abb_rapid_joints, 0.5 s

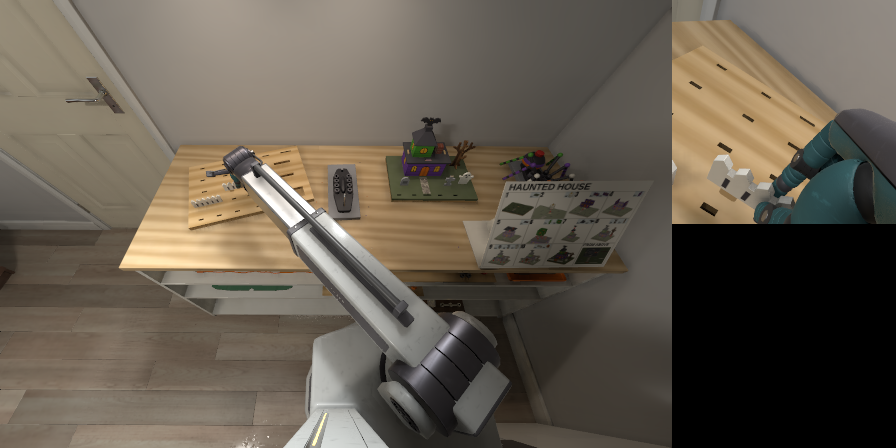R joints -41 86 200 -9 -49 30, 655 527 95, -5 17 -98, 95 30 1, 0, tips 21 39 123, 21 55 121, 5 29 74, -8 26 70, -18 29 63. Torso joints 613. Base. Head 0 57. Camera 24 173 799, 54 0 -84, 0 -100 0
MoveAbsJ [-40.8,86.3,199.7,-8.5,-48.6,30.4], vmax, fine, tool0;
g_MoveTo 0.0;
Set_thumb [21.2,38.9,122.6];
Set_index [21.1,55.5,121.3];
Set_middle [5.1,28.9,73.9];
Set_ring [-8.0,25.9,70.0];
Set_little [-17.7,28.7,63.5];
Set_torso [613.2];
Set_base [0.0,0.0,0.0];
Set_head [0.0,57.3];

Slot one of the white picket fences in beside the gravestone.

MoveAbsJ [-32.7,88.6,144.1,-3.3,-49.9,22.2], vmax, fine, tool0;
Set_thumb [22.4,47.6,119.5];
Set_index [20.7,49.5,119.2];
Set_ring [-8.4,25.6,68.5];
Set_little [-16.5,28.8,65.2];
Set_base [0.0,-0.1,0.0];
